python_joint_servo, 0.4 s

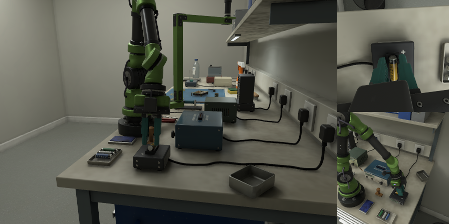R joints -5 7 -21 138 -20 26 27, 299 -115 75, 19 -20 -96, -61 -79 4, 22. Camera 851 -421 312, -81 53 -24, 55 83 -1
arm.servo_j([-0.081, 0.127, -0.370, 2.403, -0.354, 0.447, 0.472])
arm.gripper.move(0.022)

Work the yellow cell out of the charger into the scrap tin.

arm.servo_j([-0.066, 0.175, -0.371, 2.387, -0.279, 0.424, 0.542])
